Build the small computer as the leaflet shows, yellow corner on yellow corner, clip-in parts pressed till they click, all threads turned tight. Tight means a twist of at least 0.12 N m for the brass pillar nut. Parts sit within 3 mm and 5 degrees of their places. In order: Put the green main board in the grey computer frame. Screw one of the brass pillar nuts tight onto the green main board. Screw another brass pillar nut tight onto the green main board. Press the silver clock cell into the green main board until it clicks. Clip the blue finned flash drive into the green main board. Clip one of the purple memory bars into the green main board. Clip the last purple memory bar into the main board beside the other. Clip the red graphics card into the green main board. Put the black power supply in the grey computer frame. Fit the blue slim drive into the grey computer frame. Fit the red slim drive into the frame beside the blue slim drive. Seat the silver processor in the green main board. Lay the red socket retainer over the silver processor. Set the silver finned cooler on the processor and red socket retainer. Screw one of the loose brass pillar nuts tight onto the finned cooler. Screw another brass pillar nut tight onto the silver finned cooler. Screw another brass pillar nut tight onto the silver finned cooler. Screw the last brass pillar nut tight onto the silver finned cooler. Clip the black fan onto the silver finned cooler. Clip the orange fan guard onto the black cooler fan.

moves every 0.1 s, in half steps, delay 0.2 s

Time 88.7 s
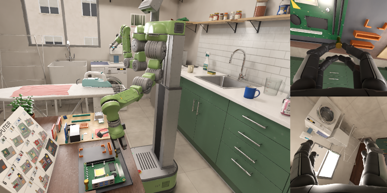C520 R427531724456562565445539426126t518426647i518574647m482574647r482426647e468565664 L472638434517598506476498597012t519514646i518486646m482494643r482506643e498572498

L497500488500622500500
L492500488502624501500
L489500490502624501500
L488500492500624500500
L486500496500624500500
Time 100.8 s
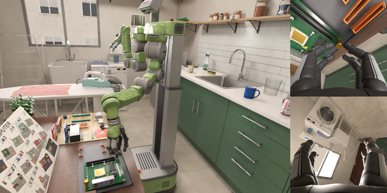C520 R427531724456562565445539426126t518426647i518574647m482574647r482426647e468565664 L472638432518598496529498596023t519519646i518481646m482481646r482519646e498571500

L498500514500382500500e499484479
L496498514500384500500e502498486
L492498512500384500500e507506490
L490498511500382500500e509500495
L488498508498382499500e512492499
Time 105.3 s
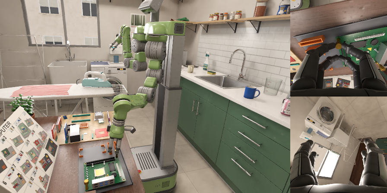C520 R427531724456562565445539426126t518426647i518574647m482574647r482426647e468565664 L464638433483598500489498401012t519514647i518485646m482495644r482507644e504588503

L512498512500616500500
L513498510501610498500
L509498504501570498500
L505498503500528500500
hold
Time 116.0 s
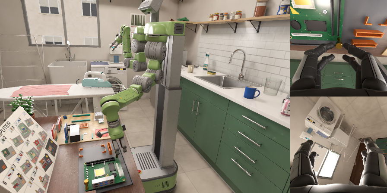C520 R427531724456562565445539426126t518426647i518574647m482574647r482426647e468565664 L471638435515598510449499586022t519519647i518481646m482481646r482519646e498567496

hold
Lt500496499i500502500m500502500r500498500
L502500501500502500500t500494499i500504500m500504500r500496500
L502500501500504500500t500494500m500504500r500496500
Lt500501500i500504500m500504500r500496500
L503500499500504500500i500504500m500504500r500496500
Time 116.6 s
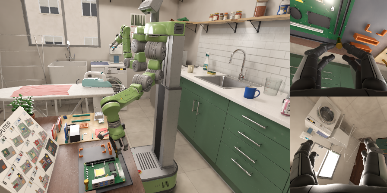C520 R427531724456562565445539426126t518426647i518574647m482574647r482426647e468565664 L471638435514598511444499583018t519517646i518482646m482483646r482518646e498567496

L503500499500512500500i500499500m500504500r500496500
L503500495500550500500t500497499i500502499m500501499r500499499
L505498489500594500500t500493498i500507497m500505497r500495497
L504500486500618500500t500490497i500512496m500509496r500491496
L500498485500624500500t500490497i500513495m500510496r500490496
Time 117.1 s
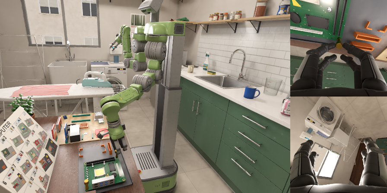C520 R427531724456562565444539426126t518426647i518574647m482574647r482426647e468565664 L472638434517598507467499594016t519517646i518485646m482488646r482512646e498569498

L498498486500624500500
L495498487500624500500
L492498489500624500500
L491500491501624498500
L489500495501624498500
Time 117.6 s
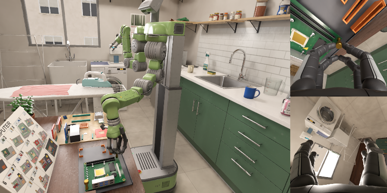C520 R427531724456562565444539426126t518426647i518574647m482574647r482426647e468565664 L471638430514598489569498572013t519515647i518486646m482494643r482506643e501577504

L488500497502624501500
L487500500502624501500
L488498503500624500500
L488498508500624500500
L490500511500624500500
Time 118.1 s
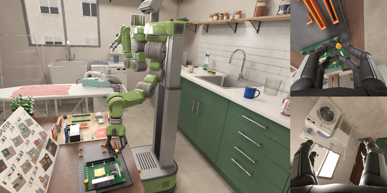C520 R427531724456562565445539426126t518426647i518574647m482574647r482426647e468565664 L467638429499598482598498482013t519514646i518486646m482494643r482506643e504582508

L492500512500624500500
L496498514500624500500
L500498515503626499500
L502500514503616499500
L502498510500576500500
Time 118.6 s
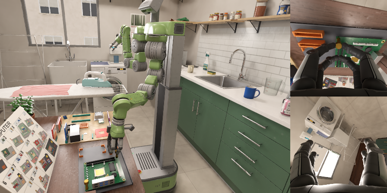C520 R427531724456562565445539426126t518426647i518574647m482574647r482426647e468565664 L464638432483598495517497402013t519514646i518486646m482494643r482506643e505584505

Le498518490
L502498501
L501500498500500500500
hold
L502498501
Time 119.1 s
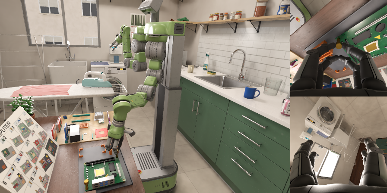C520 R427531724456562565445539426126t518426647i518574647m482574647r482426647e468565664 L464638434483599503473498404013t519514646i518486646m482494643r482506643e504585503

hold
Lt499489495i501517493m500508496r500492496
L502500501500502500500t499482491i501527486m500518490r500482490
Lt499477488i501534481m500524486r500476486
L502500501500504500500i501534481m500524486r500476486
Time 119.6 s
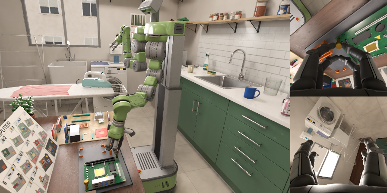C520 R427531724456562565445539426126t518426647i518574647m482574647r482426647e468565664 L464638434483599503473498404012t519514646i518486646m482494643r482506643e504585503

L502500501500506500500t499477488i501534481
L501500503500516500500i501534481r500476486
L503500504500526500500i501534481
L503500504502532501500
L503500504502534501500
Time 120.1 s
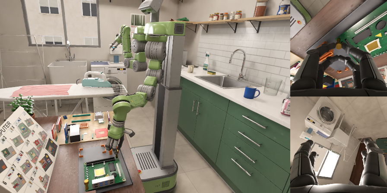C520 R427531724456562565445539426126t518426647i518574647m482574647r482426647e468565664 L464639434484599505462498407011t519513646i518486646m482495643r482505643e504585502

L503500504500534500500
L503500504499534502500
L503500504499534502500
L505500504500536500500
L505500504500536500500
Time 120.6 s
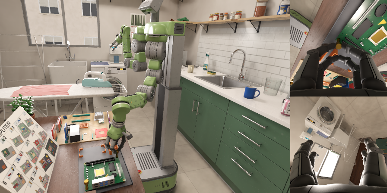C520 R427531724456562565445539426126t518426647i518574647m482574647r482426647e468565664 L465639435485598510436498423011t519513646i518486646m482495643r482505643e503584500

L502500505500534500500
L502500505500534500500
L504500506500534500500
L504498506502534501500
L504498506502532501500
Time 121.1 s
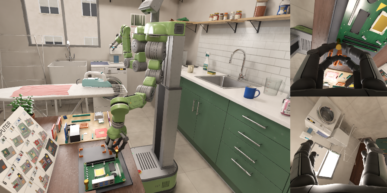C520 R427531724456562565445539426126t518426647i518574647m482574647r482426647e468565664 L466639436489599513416498446010t519513646i518487646m482495643r482505643e503584498

L503500504500522500500
hold
Li501533481m500524485r500476485
Lt499477488i501533481
Li501533481
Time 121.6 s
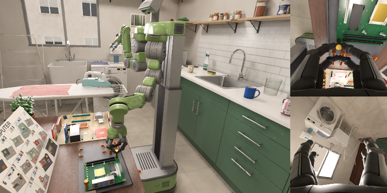C520 R427531724456562565445539426126t518426647i518574647m482574647r482426647e468565664 L466639436492599515409498459010t519513646i518487646m482495643r482505643e502584497

Li501533481
Li502533481
Li502533481
Lt499482492i501526487m500519490r500481490
Lt500494498i500509497m500507497r500493497
Lt500501500i500499500m500499500r500501500
L500500504t500501500i500499500
Lt500502500i500499500m500499500r500501500e499508497
Lt500502500i500499500m500498500r500502500
Lt500503500i500497500m500497500r500503500
Lt499502499i500497499
hold
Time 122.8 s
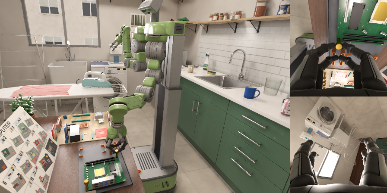C520 R427531724456562565445539426126t518426647i518574647m482574647r482426647e468565664 L466639437492599515409499459016t520516646i518484646m482492644r482508644e502584498

Lt499500500i500499500m500494501r500506501
Lt500500501m500493502r500507502
Lt500501501m500493503r500507503
Lm500495502r500505502
Lm500497501r500503501
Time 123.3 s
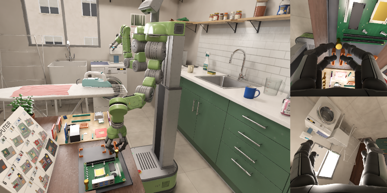C520 R427531724456562565445539426126t518426647i518574647m482574647r482426647e468565664 L466639437492599515409498459021t519518646i518481646m482485645r482515645e502584498

hold
hold
L502480501
L499464502500496500500t500499500
L488456508500474500500
L473460516500448500500
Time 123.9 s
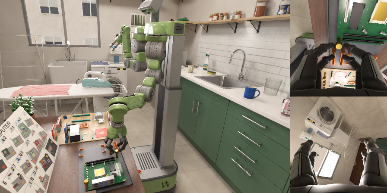C520 R427531724456562565445539426126t518426647i518574647m482574647r482426647e468565664 L466636437491599515409498459022t519519647i518481646m482482646r482519646e502583498

L463470523500426500500
L457484526501416498500
L453492529501410498500
L455496530500410500500
L457498531499410502500
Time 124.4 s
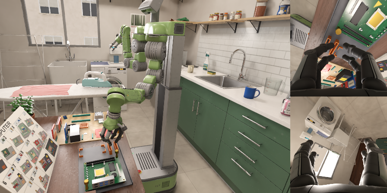C520 R427531724456562565444539426126t518426647i518574647m482574647r482426647e468565664 L457629441486599508445499417021t519518646i518481646m482481646r482519646e501580504

L456498533500408500500
L458498533500408500500
L458498533500410500500
L460500534498410499500
L459498536498408499500
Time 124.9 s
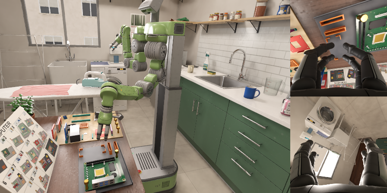C520 R427531724456562565444539426126t518426647i518574647m482574647r482426647e468565664 L446629448485599496515498401021t519518646i518481646m482481646r482519646e501580512

L463500538499408502500
L463498538499410502500
L464500539498410499500
L463498538498408499500
L464500539497408501500
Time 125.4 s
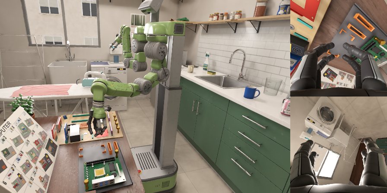C520 R427531724456562565444539426126t518426647i518574647m482574647r482426647e468565664 L435629458495599484586497450021t519518646i518481646m482481646r482519646e496577517

L466500539497408501500
L468502540497410501500
L467500542499410502500
L469502543499408502500
L471502544497408501500
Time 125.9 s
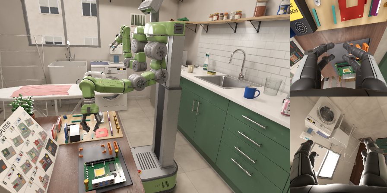C520 R427531724456562565445539426126t518426647i518574647m482574647r482426647e468565664 L426629469509598483596496528021t519518646i518481646m482481646r482519646e486570517

L473506543498408499500
L473506545498408499500
L474508545497410501500
L476510546497410501500
L478516547497408501500
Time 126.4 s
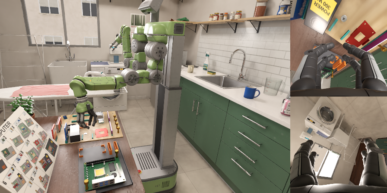C520 R427531724456562565445539426126t518426647i518574647m482574647r482426647e468565664 L418630481520598493545497589021t519518646i518481646m482481646r482519646e475561516

L479520545497412501500
L486532535497436501500
L493540521497462501500
L498528508499482502500
L502510501
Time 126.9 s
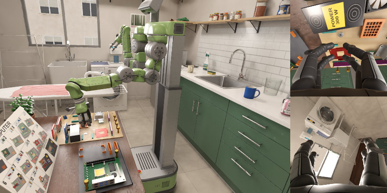C520 R427531724456562565445539426126t518426647i518574647m482574647r482426647e468565664 L413635491521598504480500598021t519518646i518481646m482481646r482519646e471559516

L503500499
hold
L503502499t500498500i500502500m500502500r500498500
L502518501t500497499i500503499m500504499r500496499
L502534501t500490496i500514495m500515495r500485495
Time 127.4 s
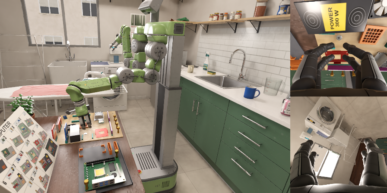C520 R427531724456562565444539426126t518426647i518574647m482574647r482426647e468565664 L413639492520598506472500596021t519518646i518481646m482481646r482519646e471561516

L502542501t499500500i500500501m500501500r500499500
L503538499t500493497i500511496m500511496r500489496
L503530499t500504503i500495503m500494503r500506503
L503520499t500503502
L503510499
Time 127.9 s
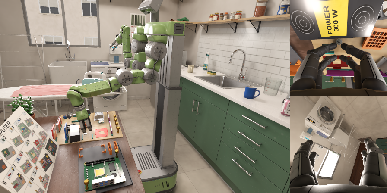C520 R427531724456562565445539426126t518426647i518574647m482574647r482426647e468565664 L413648493520598506472500596005t518511644i518490644m482491644r482509644e469565515

hold
hold
hold
Lt500498501i500501501m500503500r500497500
Lt500496501i500504501m500505500r500495500
Lt500495500m500505500r500495500
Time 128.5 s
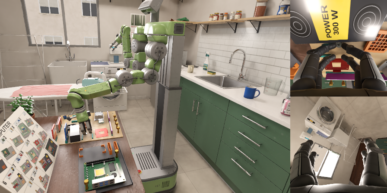C520 R427531724456562565445539426126t518426647i518574647m482574647r482426647e468565664 L413650493520598506472500596012t518514646i518486646m482485647r482515647e469565515

Lt500494500i500506500m500506500r500495500
Lt500493499i500507499m500506500r500495500
Li500507499m500506500r500495500
Lt500498499i500504498m500502499r500499499
Lt501495497i500509496m500505497r500495497
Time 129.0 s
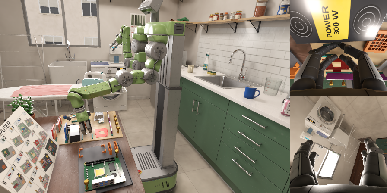C520 R427531724456562565445539426126t518426647i518574647m482574647r482426647e468565664 L413649492519598505472500596004t518509647i518489648m482492647r482508647e469565515

Lt501493497i500511495m500507496r500492496
hold
Lt500493497
hold
hold
L504488502
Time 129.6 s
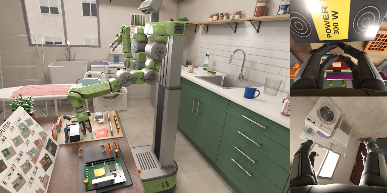C520 R427531724456562565445539426126t518426647i518574647m482574647r482426647e468565664 L413649492519598505472500596004t518508647i518489647m482494646r482506646e469565515

L505472498501502498500
L514454480500506500500
L528448458500510500500i500510496m500505498r500495498
L543450436501514498500t500494498i500509497m500504498r500496498
L553458419501518498500i500510496m500505498r500495498
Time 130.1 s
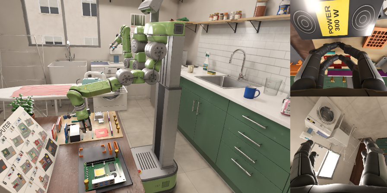C520 R427531724456562565445539426126t518426647i518574647m482574647r482426647e468565664 L413645491520598505474500597004t518509647i518489647m482494646r482506646e471563515

L559468411500522500500t500493497m500506497r500494497
L562476410500522500500i500511495
L562480410501522498500
L561484407501524498500
L561488407498524499500i500510496
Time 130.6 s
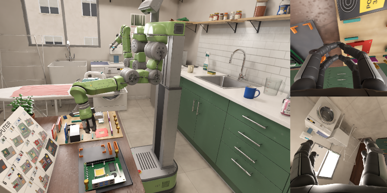C520 R427531724456562565445539426126t518426647i518574647m482574647r482426647e468565664 L428634469520598502492500600003t518508647i518489647m482494646r482506646e480561508

L561490407498522499500t500494497m500505498r500495498
L562492410498522499500t500495498i500509497m500504499r500496499
L563494408500524500500i500508497m500503499r500497499
L563496408500524500500r500496499
L561498407498522499500t500494498i500509496m500505498r500495498
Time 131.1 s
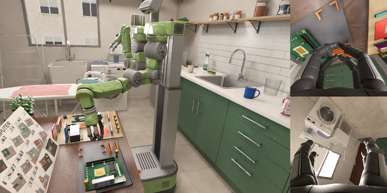C520 R427531724456562565445539426126t518426647i518574647m482574647r482426647e468565664 L444632445520598498513499599003t518509647i518489648m482494646r482507646e485562499

L562500410497522501500t500493497i500510495m500506497r500494497
L562498410497524501500i500511495m500507497r500493497
L563498408497524501500
L560500409498524499500
L555504415498522499500
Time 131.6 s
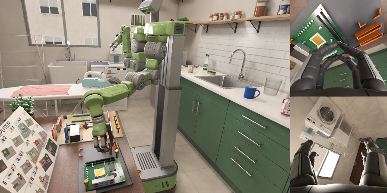C520 R427531724456562565445539426126t518426647i518574647m482574647r482426647e468565664 L458631423519598495531499595003t518509647i518489647m482494646r482506646e488563490

L550510426497518501500
L536520446497512501500
L522528466497508501500
L509520486
hold
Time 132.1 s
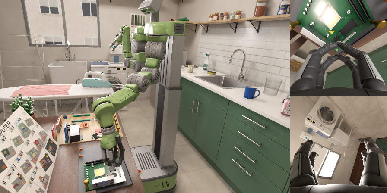C520 R427530724456562565445539426126t518426647i518574647m482574647r482426647e468565664 L472635402518598492547499588003t518509647i518489647m482494646r482506646e492562476

Lt501494497i500510496m500505498r500495498
Lt501495498i500507497m500503499r500497499
hold
Lt500495498
hold
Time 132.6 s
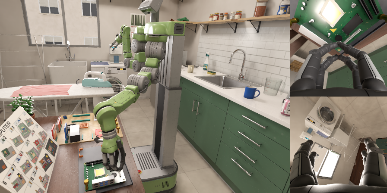C520 R427531724456562565445539426126t518426647i518574647m482574647r482426647e468565664 L472637401518598490548500588004t518509647i518489647m482494646r482507646e492563476

L501500503
hold
hold
hold
L502512501
L502526501
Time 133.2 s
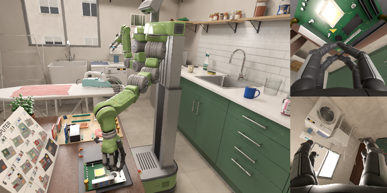C520 R427531724456562565445539426126t518426647i518574647m482574647r482426647e468565664 L472637401518598490548500588004t518509647i518489647m482494646r482507646e492563477

L502528501
L502520501
L502510501
hold
hold
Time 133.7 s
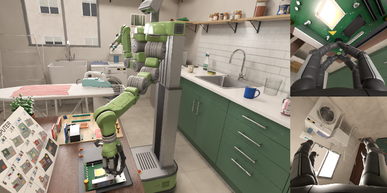C520 R427531724456562565445539426126t518426647i518574647m482574647r482426647e468565664 L472642401518598491548499588004t518509647i518489647m482494646r482507646e492565476

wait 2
L500500500
L500502500499502502500
L500504500
L502504501
L502506501
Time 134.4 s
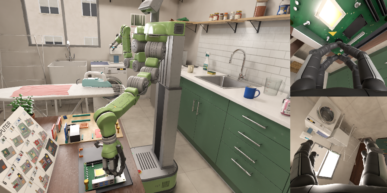C520 R427531724456562565445539426126t518426647i518574647m482574647r482426647e468565664 L472643401518598490549500587004t518509647i518489647m482494646r482507646e492565476

L502508501
hold
hold
hold
Li500507497m500504498
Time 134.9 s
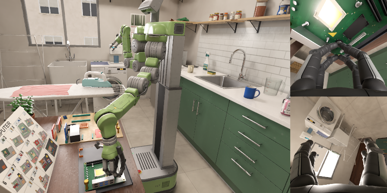C520 R427531724456562565445539426126t518426647i518574647m482574647r482426647e468565664 L472644400517598490549500587003t518508647i518490647m482494646r482507646e492565475

Lt500498498i500505498m500501499r500499499
Lt500502499i500500499m500496500r500504500
Lt500505500i500497500m500492501r500507501
Lt500506501i500496500
Li500496500
Lt500504500m500498500r500502500
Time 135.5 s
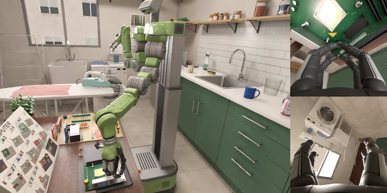C520 R427531724456562565445539426126t518426647i518574647m482574647r482426647e468565664 L472645400517598490549500587008t518512646i518488647m482488647r482512647e492565475

Lt500501500
Lm500499500
L502496501t500499500i500498501
Li500497501
L502494501
L502492501
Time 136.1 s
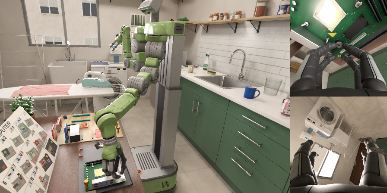C520 R427531724456562565444539426126t518426647i518574647m482574647r482426647e468565664 L472644401517598490549500587012t518515647i518487646m482486647r482514647e492565476

L502492501
Li500499500
Li500501500
hold
Lt500497500i500504500m500503500r500497500
L502498501495500502500t500495500i500506500m500505500r500495500
L504498502491502505500t500495500i500506500m500505500r500495500
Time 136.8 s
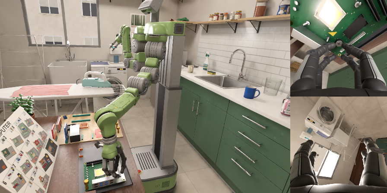C520 R427531724456562565445539426126t518426647i518574647m482574647r482426647e468565664 L472643400517598490549500587014t518515647i518485647m482486647r482514647e492565476

L505498503489502506500t500495500i500506500m500506500r500495500
L505498503489502506500t500495500i500506500m500506500r500495500
L505498503489502506500t500497500i500503500m500503500r500497500
L504498502489502504500t500495498i500508497m500508497r500492497
L502502501t500488495i500517492m500516492r500483492
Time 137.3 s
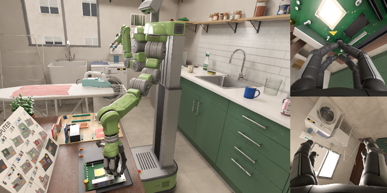C520 R427531724456562565444539426126t518426647i518574647m482574647r482426647e468565664 L473643400514598483550508586000t518508647i518492647m482492647r482508647e495569481

L501506503497502501500t500483491i500525486m500524486r500476486
Lt500489495i500516492m500516492r500484492
L502502501t500498499i500505498m500505498r500496498
Lm500504498r500497498e499518497
Li500505498m500504498
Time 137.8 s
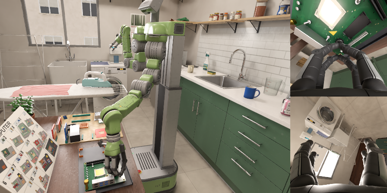C520 R427531724456562565445539426126t518426647i518574647m482574647r482426647e468565664 L473644401511597478551514585000t518505646i518494647m482495646r482505646e496572484

Lt500498499
Lt500498498i500505497m500504498
L502504501t500499498
L502508501r500496498
L501510503t500496498i500509496m500508496r500492496
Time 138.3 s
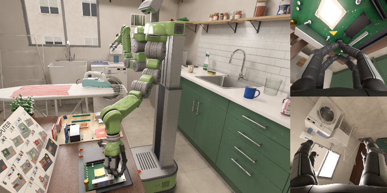C520 R427531724456562565445539426126t518426647i518574647m482574647r482426647e468565664 L473644400511597478551514585000t518506646i518494647m482494646r482507646e496573484

L501512503t500489495i500517491m500517491r500483491
L501516503t500484492i500524486m500524486r500476486
L502518501r500476487
L502518501i500524487m500523487
Lt500485493
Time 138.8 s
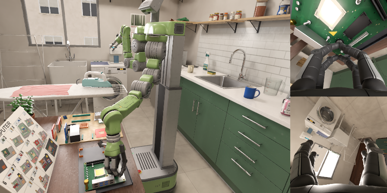C520 R427531724456562565445538426126t518426647i518574647m482574647r482426647e468565664 L473644400511597477551514585000t518505645i518495646m482495646r482505645e496573484

L502512501t500484493i500525487m500524487
L502506501
L502502501
L502498501
Le498508499
